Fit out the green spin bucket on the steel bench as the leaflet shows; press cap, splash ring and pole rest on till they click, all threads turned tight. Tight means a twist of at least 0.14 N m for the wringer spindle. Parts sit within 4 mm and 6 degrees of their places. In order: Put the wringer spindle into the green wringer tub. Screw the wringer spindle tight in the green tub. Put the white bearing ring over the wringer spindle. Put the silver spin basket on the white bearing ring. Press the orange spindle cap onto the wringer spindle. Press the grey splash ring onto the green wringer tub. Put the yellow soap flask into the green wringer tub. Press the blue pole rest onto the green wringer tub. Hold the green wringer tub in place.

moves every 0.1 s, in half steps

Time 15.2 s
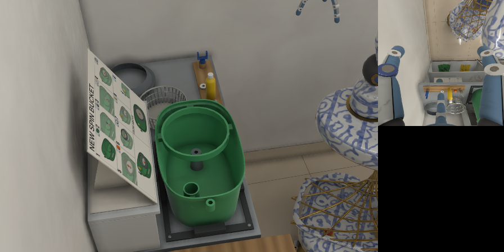C546 R612766650501600499461500408142t500418647i571541647m429541647e647689579

hold
R496502491500496500500t500506500i495497500m505497500
R487506478500488500500t500512500i490494500m510494500
R477512460500480500500t500511500i490494500m510494500
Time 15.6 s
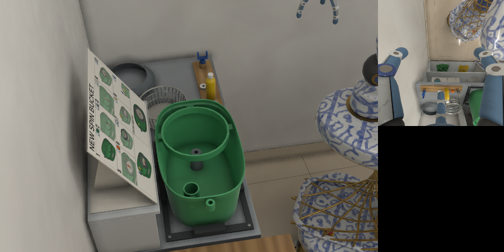C546 R610767647501600500467500406130t500427647i563536647m437536647e649689578

R467516443500472500500t500509499i491495499m509495499
R463520433500466500500t500506500i491495500m509495500
R462520429498464501500t500505500i490495500m510495500
R459520428498464501500t500506500i490494500m510494500
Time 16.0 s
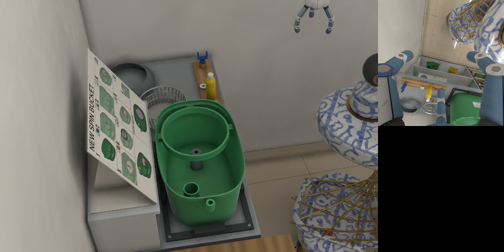C546 R602772632501600500492500400108t500435647i552530647m448530647e655689575

R459520428498464501500t500507500i490494500m510494500
R459522428498464501500t500508500i490494500m510494500
R459520428498464501500t500508500i490494500m510494500
R459520428500464500500t500508500i490494500m510494500
